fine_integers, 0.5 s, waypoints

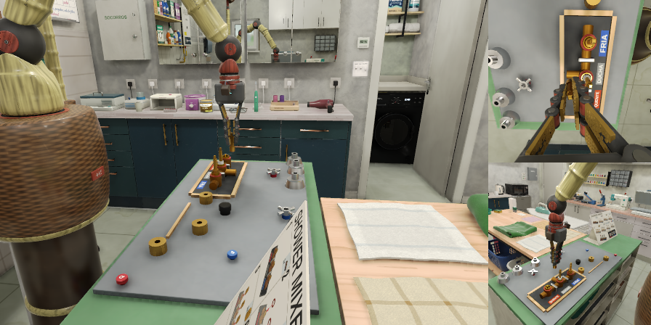R 587 181 1038, 1 -1 -100, -100 -7 -1, 9. Base. Camera 777 -817 1307, -14 93 -33, 99 14 -2
58658,18057,103807,22955,-21443,295,882,0,0,0

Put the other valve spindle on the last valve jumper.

54677,26393,102025,21390,-23081,56,624,5,4,0
